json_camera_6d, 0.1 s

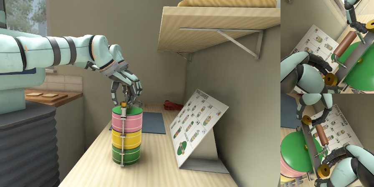R -64 31 558, -5 98 17, 89 -3 45, 32, tips 12 18 104, 20 62 105, 6 62 105. L -42 6 700, -6 98 19, -97 -10 23, 33, tips 12 -17 104, 20 -62 106, 5 -62 105. Base. Camera 1259, 4 -98 -19
{"right": {"position": [-0.064, 0.031, 0.558], "rotation": [-0.446, -0.179, 0.877, 0.894, -0.032, 0.447], "gripper": 0.032, "thumb": [0.012, 0.018, 0.104], "index": [0.020, 0.062, 0.105], "middle": [0.006, 0.062, 0.105]}, "left": {"position": [-0.042, 0.006, 0.700], "rotation": [-0.246, 0.167, -0.955, -0.968, -0.099, 0.232], "gripper": 0.033, "thumb": [0.012, -0.017, 0.104], "index": [0.020, -0.062, 0.106], "middle": [0.005, -0.062, 0.105]}, "base": [0.000, 0.000, 0.000]}

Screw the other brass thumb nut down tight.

{"right": {"position": [-0.062, 0.031, 0.558], "rotation": [-0.731, -0.159, 0.663, 0.681, -0.106, 0.725], "gripper": 0.029, "thumb": [0.012, 0.021, 0.104], "index": [0.020, 0.061, 0.105], "middle": [0.006, 0.062, 0.105]}, "left": {"position": [-0.041, 0.005, 0.700], "rotation": [0.109, 0.196, -0.975, -0.993, -0.026, -0.116], "gripper": 0.028, "thumb": [0.012, -0.020, 0.104], "index": [0.020, -0.057, 0.106], "middle": [0.005, -0.059, 0.105]}, "base": [0.000, 0.000, 0.000]}
